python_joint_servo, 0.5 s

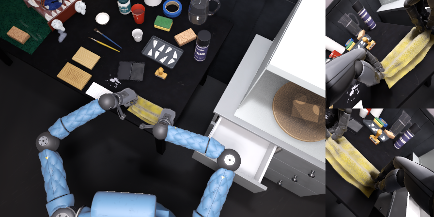R joints 120 24 -97 103 62 -86 92, 645 -75 230, 0 0 -100, 98 -20 0, 0, tips 16 39 124, 24 53 126, 6 53 124, -13 47 121. L joints 113 32 -88 84 80 -59 20, 715 104 232, 0 0 -100, -82 58 0, 0, tips 18 -43 121, 25 -58 125, 6 -55 124, -13 -50 121. Torso joints 119. Camera 219 -129 1598, 34 5 -94, 13 -99 -1
right.servo_j([2.099, 0.420, -1.688, 1.792, 1.086, -1.501, 1.601])
right.gripper.move(0.000)
right.move_thumb(0.016, 0.039, 0.124)
right.move_index(0.024, 0.053, 0.126)
right.move_middle(0.006, 0.053, 0.124)
right.move_ring(-0.013, 0.047, 0.121)
left.servo_j([1.968, 0.556, -1.540, 1.471, 1.404, -1.025, 0.357])
left.gripper.move(0.000)
left.move_thumb(0.018, -0.043, 0.121)
left.move_index(0.025, -0.058, 0.125)
left.move_middle(0.006, -0.055, 0.124)
left.move_ring(-0.013, -0.050, 0.121)
torso.move(0.119)

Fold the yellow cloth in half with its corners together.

right.servo_j([2.064, 0.419, -1.703, 1.817, 1.047, -1.496, 1.637])
right.move_thumb(0.022, 0.079, 0.103)
right.move_index(0.022, 0.028, 0.113)
right.move_middle(0.006, 0.043, 0.118)
right.move_ring(-0.012, 0.047, 0.121)
left.servo_j([1.934, 0.578, -1.551, 1.509, 1.365, -0.999, 0.382])
left.move_thumb(0.022, -0.071, 0.106)
left.move_index(0.023, -0.036, 0.115)
left.move_middle(0.006, -0.045, 0.119)
left.move_ring(-0.013, -0.051, 0.121)
